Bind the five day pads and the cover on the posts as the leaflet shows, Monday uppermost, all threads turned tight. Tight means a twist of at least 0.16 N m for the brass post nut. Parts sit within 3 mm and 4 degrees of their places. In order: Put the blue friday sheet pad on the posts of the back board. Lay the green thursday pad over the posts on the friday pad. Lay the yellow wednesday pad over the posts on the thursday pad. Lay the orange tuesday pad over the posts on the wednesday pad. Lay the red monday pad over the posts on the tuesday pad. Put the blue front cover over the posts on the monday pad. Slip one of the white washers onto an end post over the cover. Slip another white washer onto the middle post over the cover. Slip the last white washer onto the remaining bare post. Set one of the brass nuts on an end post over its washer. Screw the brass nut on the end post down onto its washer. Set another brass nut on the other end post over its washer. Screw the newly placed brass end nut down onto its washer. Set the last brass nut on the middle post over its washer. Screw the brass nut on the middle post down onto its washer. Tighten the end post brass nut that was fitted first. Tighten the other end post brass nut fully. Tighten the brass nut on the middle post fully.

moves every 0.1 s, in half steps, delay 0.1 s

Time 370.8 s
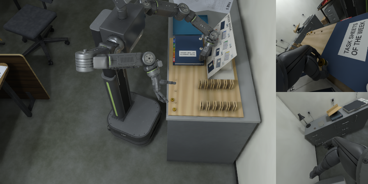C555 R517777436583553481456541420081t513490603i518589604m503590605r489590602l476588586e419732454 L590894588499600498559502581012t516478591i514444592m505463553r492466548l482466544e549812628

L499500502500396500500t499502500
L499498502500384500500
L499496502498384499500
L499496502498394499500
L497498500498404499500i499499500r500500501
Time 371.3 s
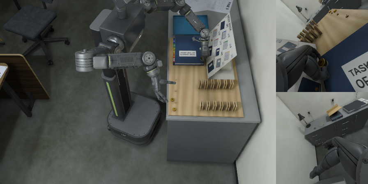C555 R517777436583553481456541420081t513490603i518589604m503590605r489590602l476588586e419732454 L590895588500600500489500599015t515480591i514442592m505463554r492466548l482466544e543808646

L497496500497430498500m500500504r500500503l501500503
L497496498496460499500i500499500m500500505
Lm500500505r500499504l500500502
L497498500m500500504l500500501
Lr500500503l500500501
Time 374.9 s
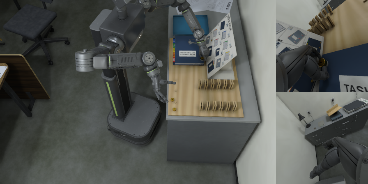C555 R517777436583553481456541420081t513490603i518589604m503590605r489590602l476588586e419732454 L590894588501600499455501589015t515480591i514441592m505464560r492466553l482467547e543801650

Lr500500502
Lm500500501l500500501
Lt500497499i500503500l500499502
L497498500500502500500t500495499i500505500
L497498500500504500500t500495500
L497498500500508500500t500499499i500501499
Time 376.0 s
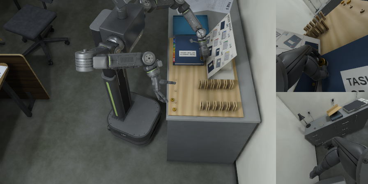C555 R517777436583553481456541420081t513490603i518589604m503590605r489590602l476588586e419732454 L590894588500600500481500598010t515477590i515444591m505464559r492466553l482467548e542805649

L496498499497628500500r500500498
L496498499497630500500t500490496m500500497r500500498l500500498
L496498499499602502500
L496498499500562500500m500500498r499500498l500500498
hold
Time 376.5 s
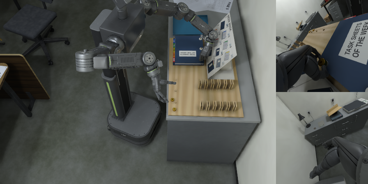C555 R517777436583553481456541420081t513490603i518589604m503590605r489590602l476588586e419732454 L590894588499600497559503580010t515477590i515444592m505464555r492466550l483467546e548813631

Li501510495m500499498r500499498l500499498
hold
hold
L497498500503484500500t501493498i501507497
L497498500503462500500t500498500i500502500
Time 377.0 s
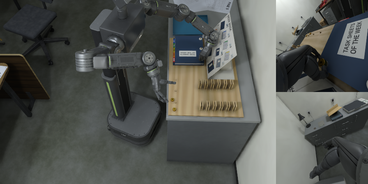C555 R517777436583553481456541420081t513490603i518589604m503590605r489590602l476588586e418732454 L590894588499600498565503576011t514477590i514445592m505463553r492466548l482466543e549813627

L499498502501432498500t500501500i500499500m500500501r500501500l500500501
L499498502500406500500t500501500i500498500
L498498503498388499500t500502500i500498500
L498498503498382499500t500502500
L498498503498388499500i500499500
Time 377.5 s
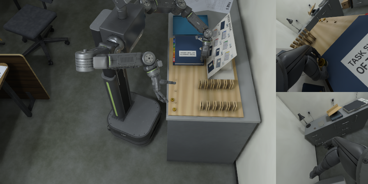C555 R517777436583553481456541420081t513490603i518589604m503590605r489590602l476588586e418732454 L590895588500600499514501599014t514479591i514443592m505463554r492467548l482466544e544811641

L499496502498400499500t500500499
L498496499498416499500
L498496499497444498500
hold
Lm500501503r500500502l500501502
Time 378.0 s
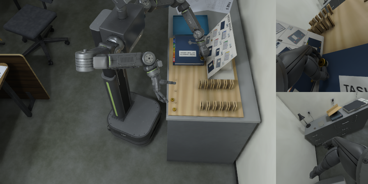C555 R517777436583553481456541420081t513490603i518589604m503590605r489590602l476588586e419732454 L590894588501600499455501589015t514480590i514442592m505463554r492467548l482466544e542802650

hold
Lm500501504
Lt500500501i500501500m500500506r499500505l500500503
Lt500496501i500505500r499500505l500500504
L497496500500504500500
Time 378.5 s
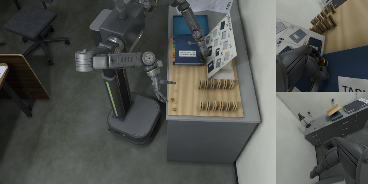C555 R517777436583553481456541420081t513490603i518589604m503590605r489590602l476588586e419732454 L590894588501600499453502588014t514480590i514442592m505464560r492467552l482467548e543801650

L497496500500508500500t500495500i500501500
L497498500500512500500t500498498i500503498
L497500500500534500500t501494497i502507496m500500498r500499498l501500498
L497498498500566500500t501491495i502511494m500500497r500500497
L497498498499596502500t501491496i502510495
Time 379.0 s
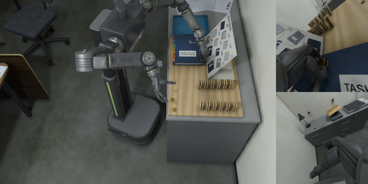C555 R517777436583553481456541420081t513490603i518589604m503590605r489590602l476588586e419732454 L590894588501600499464501593011t514477590i515444591m505463561r491466554l482467549e542803650

L497496498497616500500t501491497i502511496m500500497r500500498l501500498
L496496499497626500500r500500498
L494496498497630500500t500491497m500500497r500500498l500500498
L494496498499614502500r500500498l500500498
L496496499500576500500
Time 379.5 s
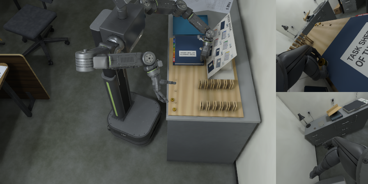C555 R517777436583553481456541420081t513490603i518589604m503590605r489590602l476588586e419732454 L590894588499600498544502590010t515477590i515445592m505463557r492467551l482467546e545812637

L494496501500538500500m500500498r500499498l500499498
hold
hold
Lt501490496m500499498r500499499l500499499
Lt501491496i501508495
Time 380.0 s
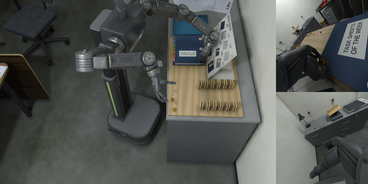C555 R517777436583553481456541420081t513490603i518589604m503590605r489590602l476588586e418732454 L590894588498600498565503576011t514477591i515445592m505463554r492466548l482466544e549813627

L496498502501488498500t500496499i500504499m500500499
L497498500501470498500t500501500i500499500m500501501r500501501l500501501
L497498500501438498500
L498498503500410500500t500502500i500498500
L498498503500390500500t500502500i500498500
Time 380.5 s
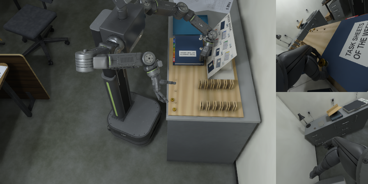C555 R517777436583553481456541420081t513490603i518589604m503590605r489590602l476588586e418732454 L590894588499600498548502588013t514479591i515444592m505464554r492466549l481466544e547813632

L498498503500380500500
L499496502498386499500i500498500m500500502r500500501l501500501e476460573
L499496502498398499500t500499499m500500505r500500503l501501502
L499496502497410498500m500500505r500500503
L497496500497438498500i499500499m500500505r500500503l501501502
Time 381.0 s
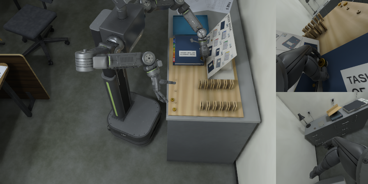C555 R517777436583553481456541420081t513490603i518589604m503590605r489590602l476588586e419732454 L590895588500600500472500596015t514480591i515441592m505464557r492466551l482467546e542806649

L496496499496466499500r500499503l500501502
L496496499m500500503
Lr500500502l500500501
Ll500500501
hold
L497498500500502500500t501495500i501505500r500500501l500499502
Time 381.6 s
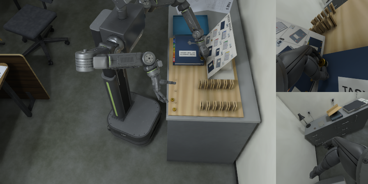C555 R517777436583553481456541420081t513490603i518589604m503590605r489590602l476588586e419732454 L590894588501600498452502588014t514480590i514441591m505464562r492466555l482468548e543801650

L497498500500504500500
L497500500500506500500t501498500i501505500
L497500500500510500500t500499499i500503498
L497500500501528498500t500494498i501506497m500500498r500500498l500500498
L497500500501560498500t501490496i502509495m500500497l501500498
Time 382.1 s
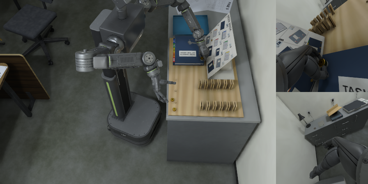C555 R517777436583553481456541420081t513490603i518589604m503590605r489590602l476588586e419732454 L590894588501600498455502589012t514478591i515444592m505464562r492466555l482467550e542802650

L497500500500590500500t500492497i501508497r500500497
L496498499497612500500m500500497l501500498
L497498498497624500500t500492498i501509497m500500497r500500498
L497498498497630500500t501491497i502510496r500500498l500500498
L497498498499622502500m500500497r500500498l500500498
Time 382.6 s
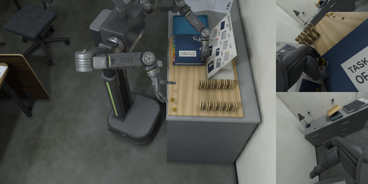C555 R517777436583553481456541420081t513490603i518589604m503590605r489590602l476588586e419732454 L590894588500600499514501599010t514477590i514444591m505464558r492466552l483467547e543810643

L496498499499586502500r500500498
Lm500500497r500500498l500500498
hold
Lt500490496m500499498r500499498l500499498
hold
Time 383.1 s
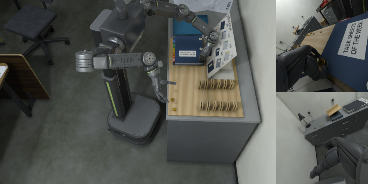C555 R517777436583553481456541420081t513490603i518589604m503590605r489590602l476588586e418732454 L590894588498600497564503576011t515477590i515445591m505464554r492466549l482467545e549813627

L497498500500500500500
hold
Lt501490496r499499499l500499499
hold
hold
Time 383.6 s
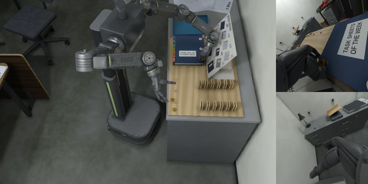C555 R517777436583553481456541420081t513490603i518589604m503590605r489590602l476588586e418732454 L590894588498600497565504576011t514477590i515445592m505463553r492465547l482465543e549814626

L497498500502484497500t501494498i501506498
L497498500504464498500t500499500i500501500l500501500
L497500500504432498500t500501500i500499500r501500501
L498500503501406498500t500502500i500498500
L498500503500388500500t500502500i500498500
L498496503498382499500
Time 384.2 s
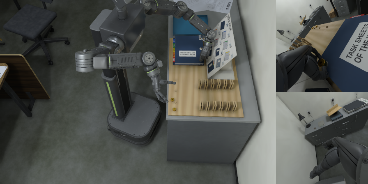C555 R517777436583553481456541420081t513490603i518589604m503590605r489590602l476588586e418732454 L590895588499600499539501592013t514479591i515443592m505463553r492465548l482466543e546812637

L499496502498390499500
L499496502498402499500
L500496500498416499500
L498496499497442498500
hold
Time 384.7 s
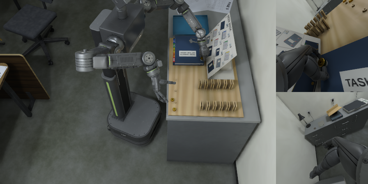C555 R517777436583553481456541420081t513490603i518589604m503590605r489590602l476588586e419732454 L590895589500600500465500594015t514480591i515442592m505463553r492465548l482466543e541805650

L496496499m500501503r499501502l500500502
Lm500501505
Li499500500m500500505r500502503l501501505
Lm500500505r500502503
Lt500495500i500505500m500500505r500500505l501501505
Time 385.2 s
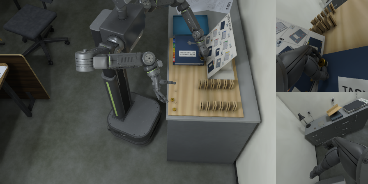C555 R517777436583553481456541420081t513490603i518589604m503590605r489590602l476588586e419732454 L590894588501600498453502588015t514480591i515442592m505464557r492466550l482466545e542802651

L497498500500504500500
L497500500500506500500i501506500r500499503l500500502
L497500500500512500500t500499499i500503498r500500501
L497500500500530500500t500495497i501507496m500500498r500500498l500500498
L497500500500560500500t501490495i502510494m500500497
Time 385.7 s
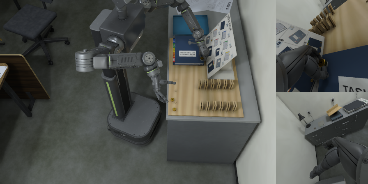C555 R517777436583553481456541420081t513490603i518589604m503590605r489590602l476588586e419732454 L590894588501600499456502590011t514478591i514444593m505464562r492466555l482467550e542803651

L497498500500588500500t501490496
L498498499497610500500t501490497i502511496m500500497r500500498l501500498
L497498498497624500500r500500498
L496498499497630500500m500500497r500500498l501500498
L496498499498622499500t501490496i502511495r500500498l500500498
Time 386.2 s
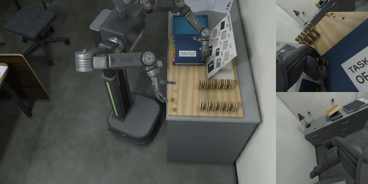C555 R517777436583553481456541420081t513490603i518589604m503590605r489590602l476588586e419732454 L590895588500600499514501599010t514477590i514445592m505464558r492466552l483467547e543811643

L496498499500586500500
Lm500500498r500500498l500500498
hold
hold
Lm500499498r500499499l500499499
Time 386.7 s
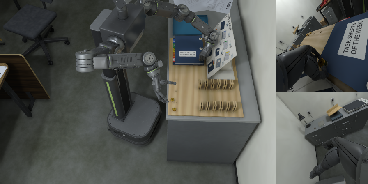C555 R517777436583553481456541420081t513490603i518589604m503590605r489590602l476588586e418732454 L590894588499600498564503577011t514477590i514445592m505464555r492466549l482467544e548814628

L497498500500500500500
hold
hold
Li502510495r499499499l500499499
hold
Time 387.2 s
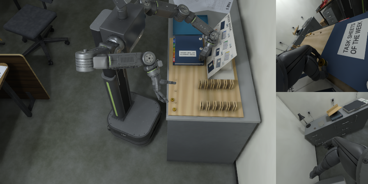C555 R517777436583553481456541420081t513490603i518589604m503590605r489590602l476588586e418732454 L590894588498600497565503576011t514477591i514445592m505463553r492465548l482466543e548814627

L497498500501492498500t501494498i501506498
L497498500504478498500t500499500i500501500r501501501l500501501
L497498500503452500500t500501500i500499500
L499500502503422500500t500502500i500498500
L498500503500398500500t500503500i500498500
L498498503500384497500
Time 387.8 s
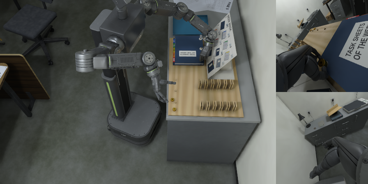C555 R517777436583553481456541420081t513490603i518589604m503590605r489590602l476588586e418732454 L590895588499600498546502589013t513479591i514444592m505463553r492466548l482466544e546813634

L498496503500384497500t500501500
L499496502498394499500t500499500
L499498502498404499500i499499500m500500502r500500501l500500501
L498496499497426498500e511450516
L498494499496454499500
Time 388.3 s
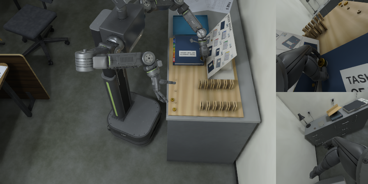C555 R517777436583553481456541420081t513490603i518589604m503590605r489590602l476588586e419732454 L590895589500600500471500596015t513480591i514442592m505463553r492466549l482466544e541807650

L496494499496480499500i500499499m500501502r499500502l500500501
Li500500499m500501504r499500503l500500501
Lt501500500m500500505l500500501
Lm500500505r500500503l500500501
Lt501497499i500503500m500500504r500500504l501501504
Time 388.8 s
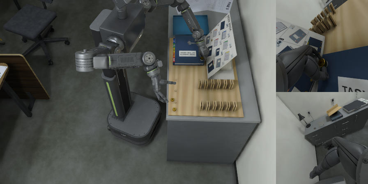C555 R517777436583553481456541420081t513490603i518589604m503590605r489590602l476588586e419732454 L590894588501600498453502588015t513480591i514441591m505464558r492466552l482466546e542802651

L498500499500502500500t501495499i501505500l501501504
L498500499500504500500
L497500500500510500500t500501500i500501500
L497500500500518500500t500497498i500503498m500500499r500500499
L499500502502546501500t500493497i501507496m500500497r500500497l500500498
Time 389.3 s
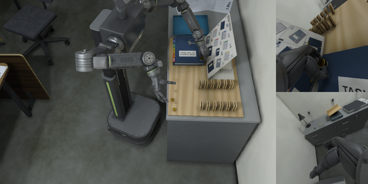C555 R517777436583553481456541420081t513490603i518589604m503590605r489590602l476588586e419732454 L590894588501600498455502589012t514478591i515444592m505464562r492466556l482467550e542803651

L497498500500574500500t501490497i502509496
L498498499498600499500m500500497l501500498
L497498498497618500500t501490497i502510496m500500497r500500498l501499498
L497498498497626500500r500500498
L497498498497630500500m500500497r500500498l500500498
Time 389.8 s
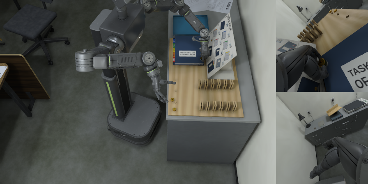C555 R517777436583553481456541420081t513490603i518589604m503590605r489590602l476588586e419732454 L590895588500600499505501600010t515477590i515444591m505463558r492466553l483467547e542810645

L496498499497606500500r500500498l500500498
L496498499500566500500
Lm500500498r500500498l500500498
hold
hold
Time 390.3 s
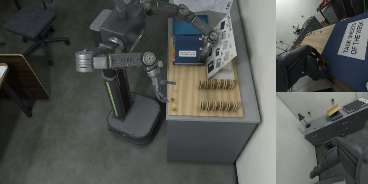C555 R517777436583553481456541420081t513490603i518589604m503590605r489590602l476588586e419732454 L590895588499600498564503577011t514477590i515445591m505463555r492466550l482467545e548814627

Lm500499499r500499498l500499499
L497498500500500500500
hold
hold
hold
